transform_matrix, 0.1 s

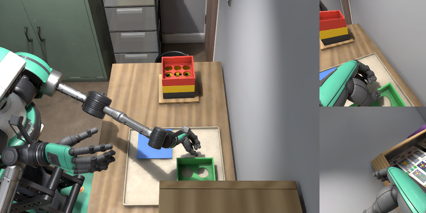R 519 -179 544, 77 63 -13, 62 -67 41, 96, tips 15 -12 123, 21 106 124, 4 106 125, -13 107 122, -28 104 102. L 739 102 105, 60 -16 -79, -3 -98 17, 23, tips 15 -28 124, 21 -66 125, 4 -66 126, -13 -67 122, -28 -69 110. Base. Camera 788 -605 1240, -16 61 -77, 98 18 -5
right matrix: -0.172 0.616 0.769 0.519 0.398 -0.670 0.627 -0.179 0.901 0.414 -0.130 0.544; gripper: 0.096; thumb: 0.015 -0.012 0.123; index: 0.021 0.106 0.124; middle: 0.004 0.106 0.125; ring: -0.013 0.107 0.122; little: -0.028 0.104 0.102
left matrix: 0.801 -0.027 0.598 0.739 0.084 -0.984 -0.156 0.102 0.593 0.175 -0.786 0.105; gripper: 0.023; thumb: 0.015 -0.028 0.124; index: 0.021 -0.066 0.125; middle: 0.004 -0.066 0.126; ring: -0.013 -0.067 0.122; little: -0.028 -0.069 0.110
base: 0.000 0.000 0.000

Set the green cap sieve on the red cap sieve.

right matrix: -0.172 0.617 0.768 0.518 0.399 -0.669 0.627 -0.178 0.901 0.414 -0.130 0.544
left matrix: 0.797 -0.043 0.602 0.741 0.090 -0.978 -0.189 0.098 0.597 0.205 -0.776 0.095; gripper: 0.024; thumb: 0.015 -0.027 0.124; ring: -0.013 -0.066 0.122; little: -0.028 -0.069 0.109
